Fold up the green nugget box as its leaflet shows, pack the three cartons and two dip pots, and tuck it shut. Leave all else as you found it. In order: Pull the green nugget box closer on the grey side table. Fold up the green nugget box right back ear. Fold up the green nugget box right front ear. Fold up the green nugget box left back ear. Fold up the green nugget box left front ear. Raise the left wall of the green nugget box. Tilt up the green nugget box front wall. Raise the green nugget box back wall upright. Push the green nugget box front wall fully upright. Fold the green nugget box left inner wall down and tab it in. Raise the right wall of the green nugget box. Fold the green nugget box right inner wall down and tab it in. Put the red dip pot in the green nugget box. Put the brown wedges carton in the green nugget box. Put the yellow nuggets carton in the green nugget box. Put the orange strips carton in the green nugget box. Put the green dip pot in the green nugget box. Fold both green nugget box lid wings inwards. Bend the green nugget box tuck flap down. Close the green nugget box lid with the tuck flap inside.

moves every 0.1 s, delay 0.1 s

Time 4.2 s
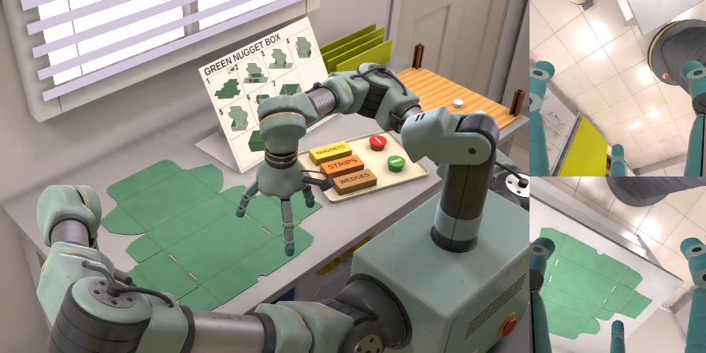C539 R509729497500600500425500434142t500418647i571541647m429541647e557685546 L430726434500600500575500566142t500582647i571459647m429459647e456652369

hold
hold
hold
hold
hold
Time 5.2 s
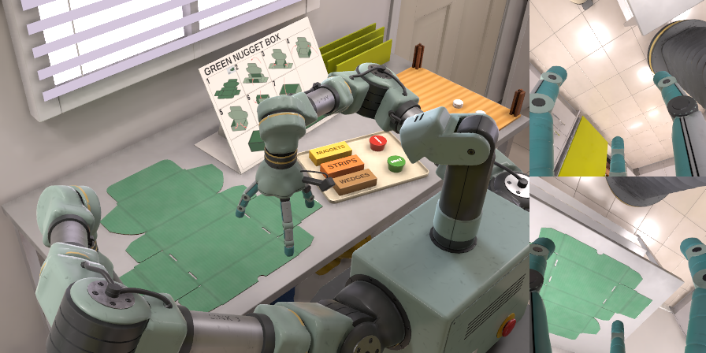C539 R509729497500600500425500434142t500418647i571541647m429541647e557685546 L431726434500600500575500566073t500525657i546471656m453473656e456652369

Li468515500m530518500
Li486507499
Lt500493495i495503499
Lt500505503i495504494m508505494
Lt500516510i496506480m506503480
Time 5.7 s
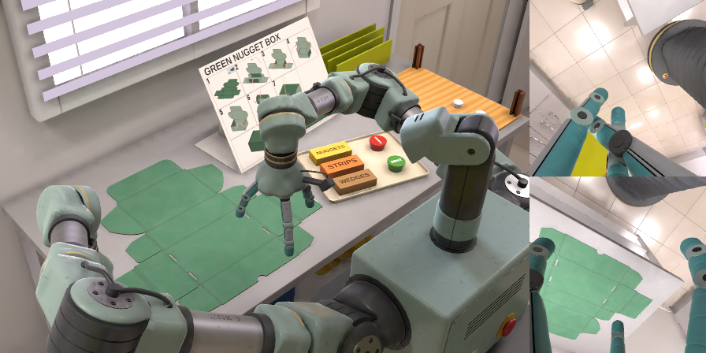C539 R509729497500600500425500434142t500418647i571541647m429541647e557685546 L431726434500600500575500566024t500469632i511490653m488494653e456652369

Lt500528516i499505462m504502462
Lt500526511i506500462m495496462
Lt500520507i507496475m492494475
Lm498495486
Lt500507502i503498494m497497494
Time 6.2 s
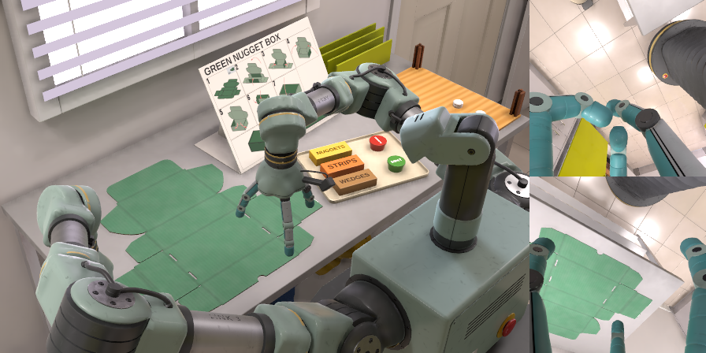C539 R509729497500600500425500434142t500418647i571541647m429541647e557685546 L431726434500600500575500566008t500498646i515492613m485492612e456652369

Lt500502501
Rt500503501i499499501m501499501 Li501499497m499499497
Rt500527509i493497504m506496504
Rt500560509i473487509m526485509
Rt500586496i453477509m545474509
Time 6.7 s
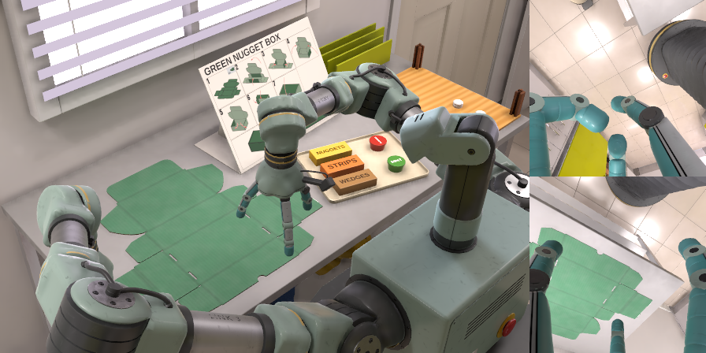C539 R509729497500600500425500434119t500445655i563537651m436537651e557685546 L431726434500600500575500566009t500500647i516490609m484490608e456652369

Rt500589474i452477505m546473505
Rt500558474i468484501m531482501
Rt500527483m515491499
Rt500506495
Rt500495504i495496494m508495494
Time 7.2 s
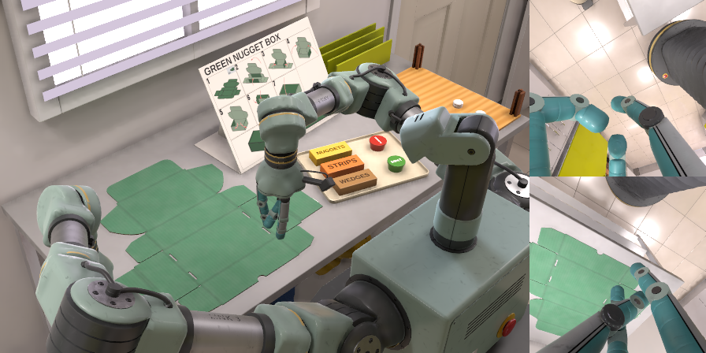C539 R509729497500600500425500434035t500532632i517515656m481511656e557685546 L431726434500600500575500566009t500500647i516490609m484490608e456652369

Rt500484510i494494479m507496480
Rt500477512i499495462m505497462
Rt500477511i505499460m496503462
Rt500483508i505502474
Rt500487506i501503484m499504486
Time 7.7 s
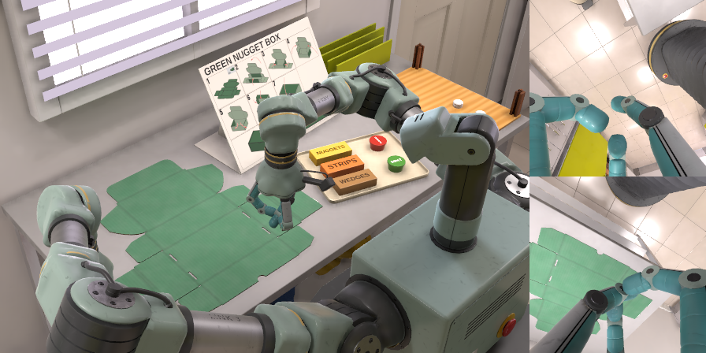C539 R509729497500600500425500434010t500507645i514508614m486507615e557685546 L431726434500600500575500566009t500500647i516490609m484490608e456652369

Rt500492503i502502495m497502494
Rt500495501
Rm499501497
L503498500501500500500
L504499501502499499500
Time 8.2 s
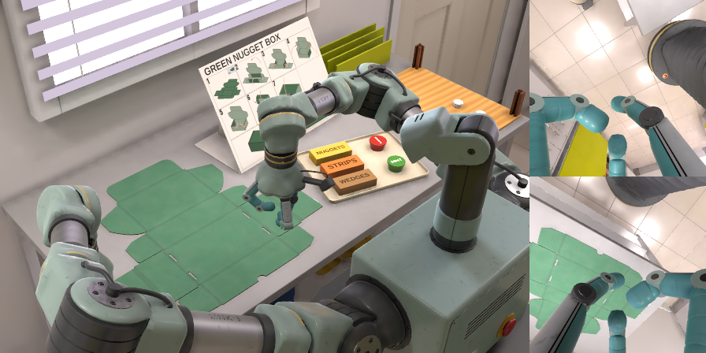C539 R509729497500600500425500434009t500500647i516509609m484509609e557685546 L431726434500600500575500566009t500500647i516490609m484490608e456652369

L505499502504497498500e500502497
L506499503507495496500e500504495
L508499505510493495500e501505491
L510499507512491493500e501508487
L511499509515489492500e501511484
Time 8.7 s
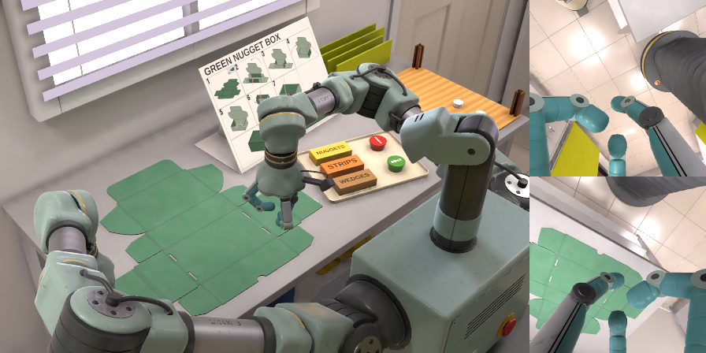C539 R509729497500600500425500434009t500500647i516509609m484509608e557685546 L433726436505599510570489571009t500500647i516490609m484490608e457653366

L512498512517487490500e502512482
R502499500 L513496515520485489500e502516479
L514493518523483487500e502519478
L514490522525482484500e502523476
L514486524527480481500e502526476
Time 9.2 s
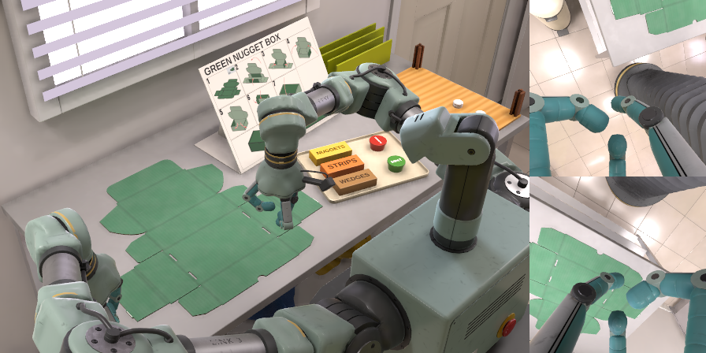C539 R509729497500600500425500434009t500500647i516509609m484509608e558685546 L438724444517590541548456576009t500500647i516490609m484490608e458659357

L512481527529478479500e501529477
L510476529530476476500e501532477
L507472530531474473500e500536478
L503468531532473469500e499541480
L498465530532472466500e498543483
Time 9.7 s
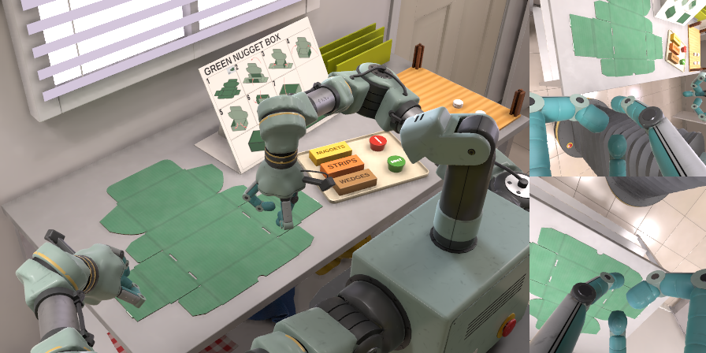C539 R509729497500600500425500434009t500500647i516509609m484509608e558685546 L441715455522562575508422562009t500500647i516490609m484490608e459671347

L493462529532472462500e496548487
L489462527531473458500e494550492
L484464525530474455500
L481468523528475451500
L478474523526477448500
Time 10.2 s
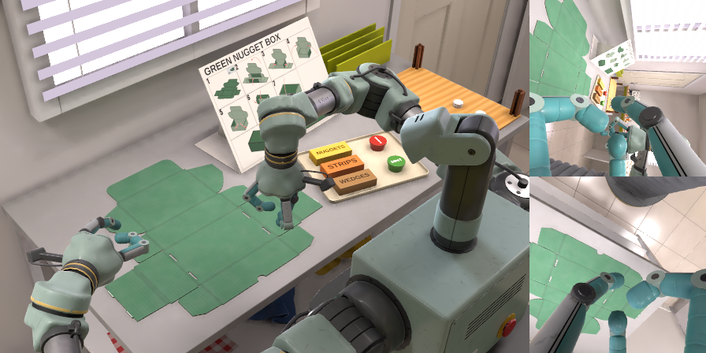C539 R509729497500600500425500434009t500500647i516509609m484509608e558685546 L436700467511515598444419518009t500500647i516490609m484490608e457689344

L478482524523479445500e487553514
L479491527520482443500e485553521
L484501530516485442500
L490511536511488441500
L500520541506492441500
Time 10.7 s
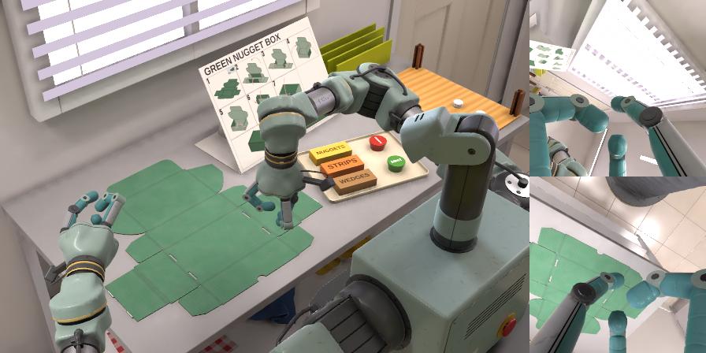C539 R509729497500600500425500434009t500500647i516509609m484509608e558685546 L426696477486490599403481485009t500500647i516490609m484490608e452708351

L511526546501495442500
L524532549496498444500
L537536551491501447500
L548539549486503451500
L555540544481504457500
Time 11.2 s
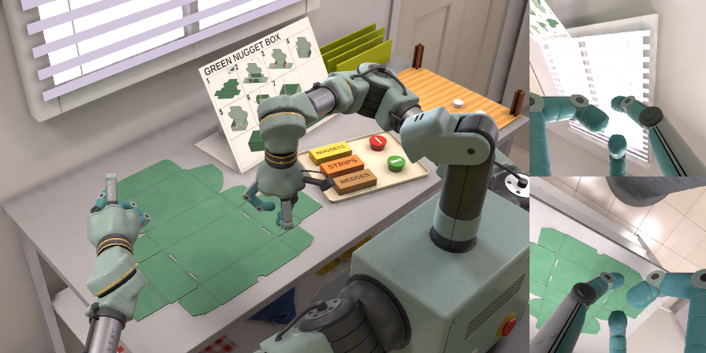C539 R509729497500600500425500434009t500500647i516509609m484509608e558685546 L434709496481508598417552480009t500500647i516490609m484490608e445717370

L555539534476504464500
L550538521473503473500
L539535507470502481500
L527533494469502488500
L517529483469502494500e493480519
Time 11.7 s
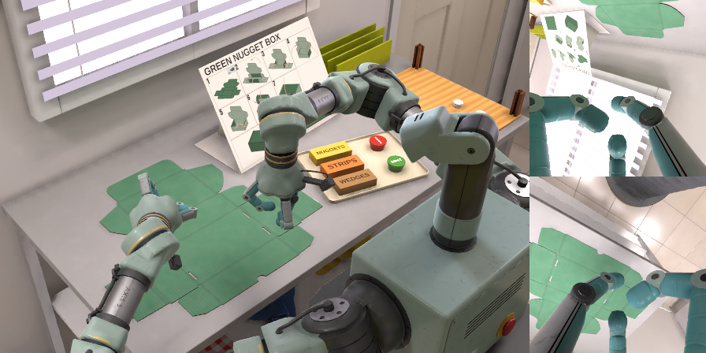C539 R509729497500600500425500434009t500500647i516509609m484509608e557685546 L453727504495550586440568457009t500500647i516490609m484490608e440715386

L510525476469503498500e495482516
L506521471470504500500
L505516469472505501500
L505512467473506502500
L505508467475506502500
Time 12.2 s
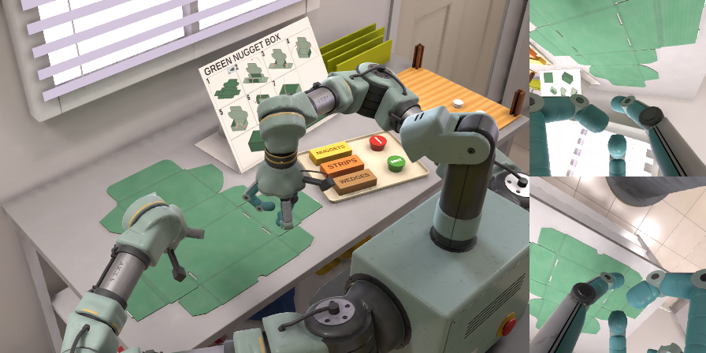C539 R509729497500600500425500434009t500500647i516509609m484509608e557684546 L455735493498577564438550439009t500500647i516490609m484490608e438707389

L505505468477507503500e498485508
L504502469479507502500
L504500471482508502500
L503498474484507502500
L503498476486507502500
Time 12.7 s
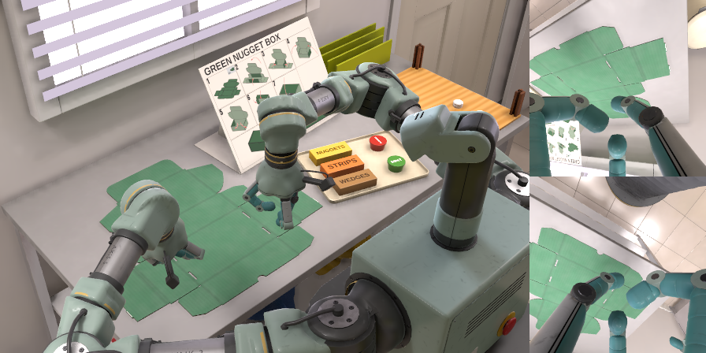C539 R509729497500600500425500434009t500500647i516509609m484509608e557684546 L456737479501592540430529435009t500500647i516490609m484490608e438701390

L503496480487506502500
L503496483489506501500
L503496486491505501500
L502497489494504501500
L502497492496503501500e500500504
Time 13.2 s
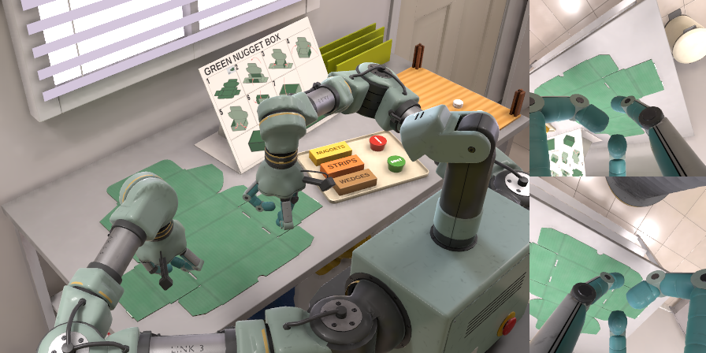C539 R509729497500600500425500434009t500500647i516509609m484509608e557684546 L456737473502596528425520437009t500500647i516490609m484490608e438697391

hold
hold
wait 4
L502498499
L503497499
hold
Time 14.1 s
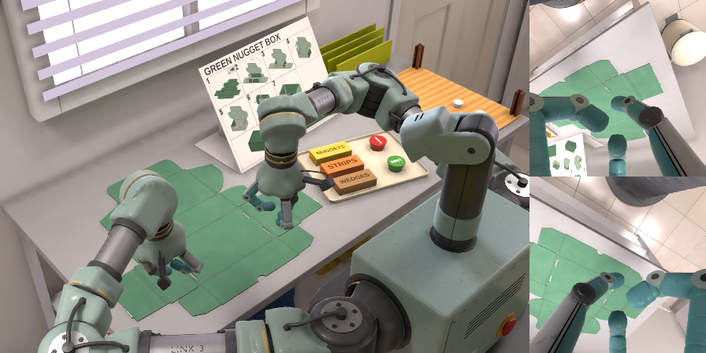C539 R509729497500600500425500434009t500500647i516509609m484509608e557685546 L456737472502597526424518438009t500500647i516490609m484490608e438697391

hold
hold
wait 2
R502499499499499500500
R502500498498497500500
R502500496497495500500e502502502
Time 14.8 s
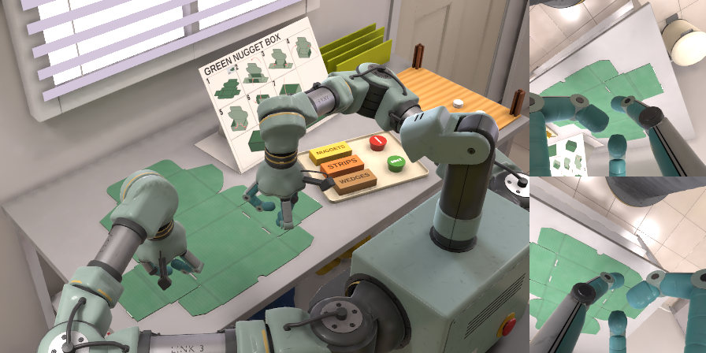C539 R509729497500600499426500433009t500500647i516509609m484509608e557685546 L456736472502597526424518438009t500500647i516490609m484490608e438697391

R503501494495492500500e503500502
R503501492494490501500e504501503
R504501490492488501500e505502504
R504501488490486502500e506501504
R505501486488485502500e507502505
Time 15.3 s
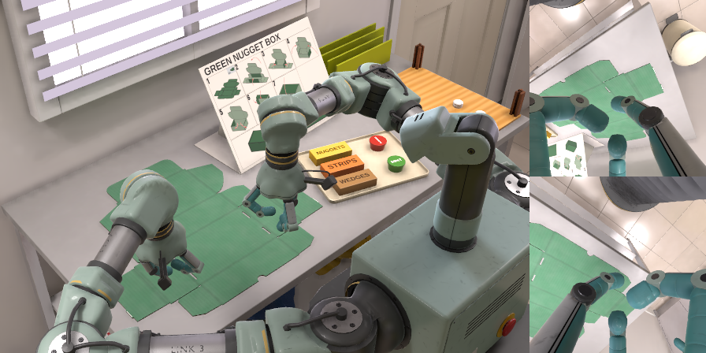C539 R510730494500600491435493424009t500500647i516509609m484509608e559685547 L456736472502597526424518438009t500500647i516490609m484490608e438697391

R505501483486483503500e507504505
R505500480485482503500e508503506
R505498478483481504500e508504506
R505496476481481506500e510503507
R505493473478481508500e512503508
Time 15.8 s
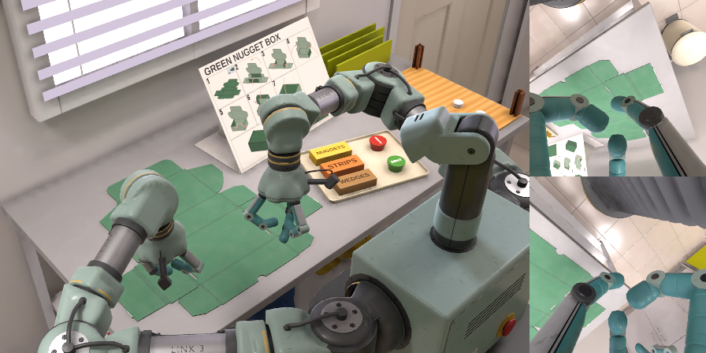C539 R511730486500596471456474414009t500500647i516509609m484509608e562686549 L456736472502597526424518438009t500500647i516490609m484490608e438697391

R504490471476481510500e512505508
R503486470474483511500e514505509
R502481470473485513500e513506508
R500477470471487515500e515506509
R497472471470489517500e515506509
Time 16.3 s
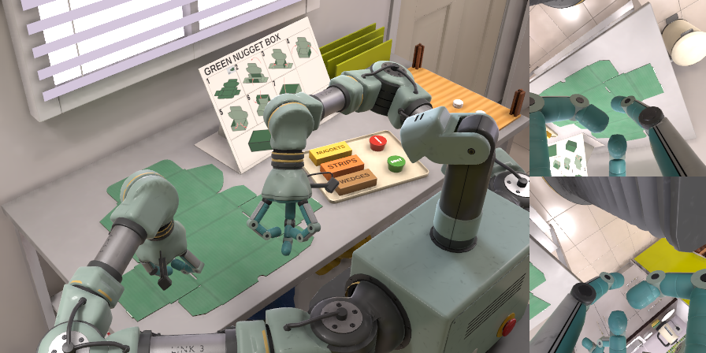C539 R511724473497580440482441421009t500500647i516509609m484509608e567687552 L456736472502597526424518438009t500500647i516490609m484490608e438697391

R493467474469493519500e516506509
R489463478469497520500e516507509
R484459484469502522500e517508509
R479456491470507523500e518508509
R474455500471512523500e517509508
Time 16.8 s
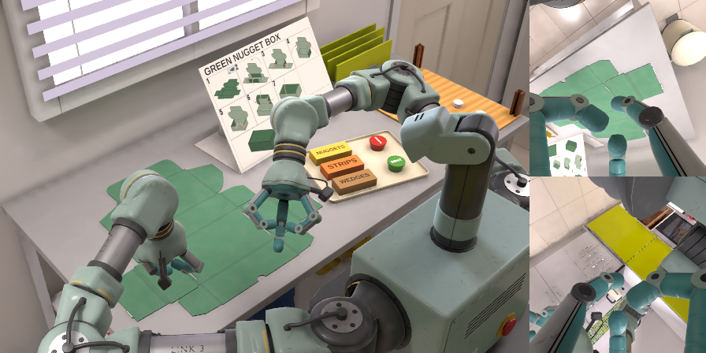C539 R505708464480543412508411455009t500500647i516509609m484509608e573688555 L456736472502596526424518438009t500500647i516490609m484490608e438697391

R469456510473517522500e518508508
R464459521476522521500e520509509
R460464532480527520500e519509508
R458471543484531518500e520509508
R458480554488535514500e520508507
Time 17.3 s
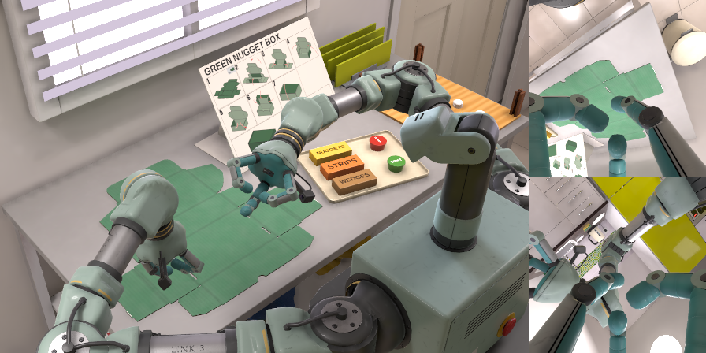C539 R488692474445507417523406476009t500500647i516509609m484509608e581690559 L456736472502596526424518438009t500500647i516490609m484490608e438697391

R460491564492538510500e521509507
R463503573496540505500
R468515579500541500500e520508506
R476528583504541495500e521509506
R486541585508540489500e520509505
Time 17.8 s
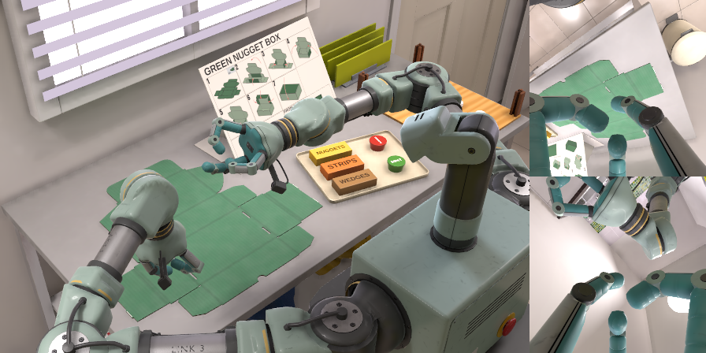C539 R474696504410503456513406468009t500500647i516509609m484509608e589693561 L456736472502596526424518438009t500500647i516490609m484490608e438697391

R497551585512538484500e522506505
R509555582513535479500e521504504
R520552576513531477500e522505504
R529542569511526476500e523502503 Le499499502
R536532561509522476500e524500503
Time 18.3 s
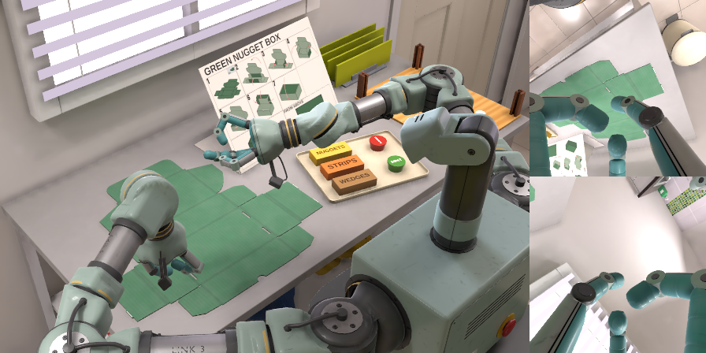C539 R478716536405532500471415457009t500500647i516509609m484509608e598695563 L456736472502596526424518438009t500500647i516490609m484490608e438697391

R542527552507518476500e526500503
R546524543506514475500e524501502
R550522536505510475500e524500501
R552522529504507474500e524500501
R554521522503503474500e522501500
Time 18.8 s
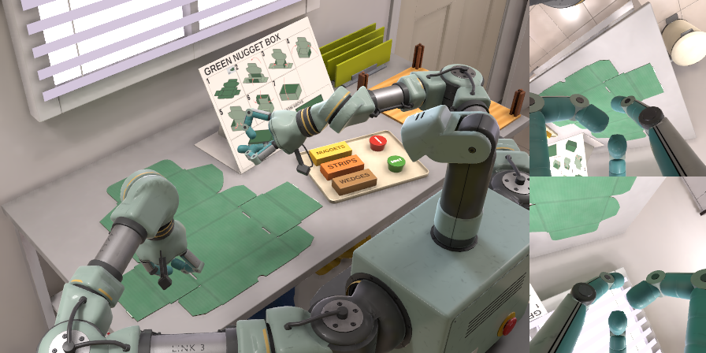C539 R495726552420557517441431458009t500500647i516509609m484509608e609696564 L457736472502597526424518438009t500500647i516490609m484490608e438696391

R554519515502500474500e522500500
R554516509502497475500e519499499
R553514505501495477500e520500499
R551511501501493478500e519500499
R549509499500492479500e518500499
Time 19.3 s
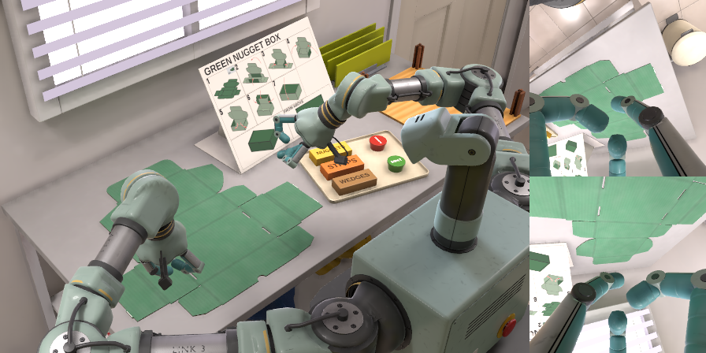C539 R516733557442580517424454454009t500500647i516509609m484509608e618696563 L457736472502597526424518438009t500500647i516490609m484490608e438697391

R547507496499491481500e514500498
R544506495499490482500e514502499
R541503494499489484500e513501498
R537501494499489486500e510499498
R534501494499489488500e510500498
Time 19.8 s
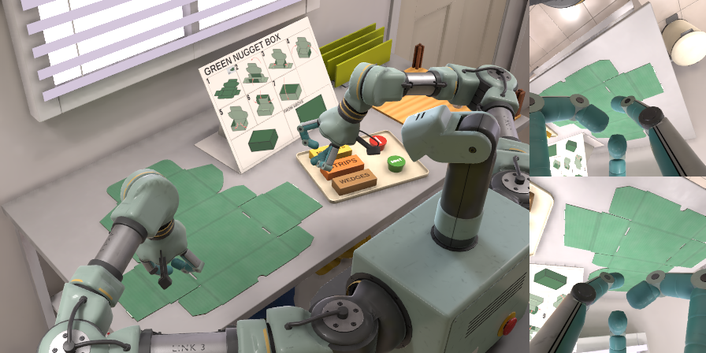C539 R535736555462592509422473443009t500500647i516509609m484509608e625696563 L457736472502597526424518438009t500500647i516490609m484490608e438696391

R530500494498490489500e509501499
R526498494498491491500e507499498
R522498495498492492500e506499499
R519500495499493493500e505502500
R515498496499494495500
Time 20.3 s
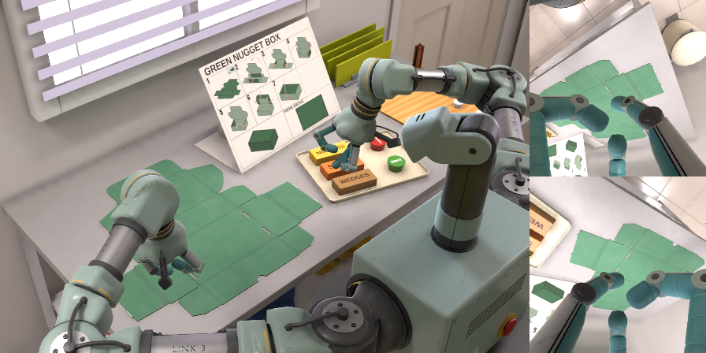C539 R544737553471596503426480435009t500500647i516509609m484509608e629696562 L457736472502597526424518438009t500500647i516490609m484490608e438697391

R511497497
R508499498500497498500
hold
R502499499500499499500
R501499499
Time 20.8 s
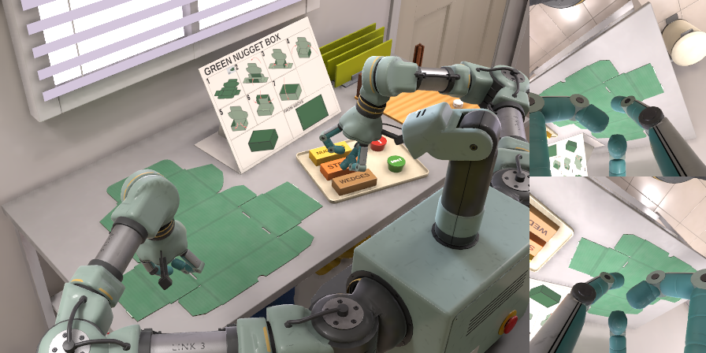C539 R547736552474597502429482432009t500500647i516509609m484509608e630695562 L457736472502597526424518438009t500500647i516490609m484490608e438696391

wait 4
R501498499
R502497498
hold
hold
hold
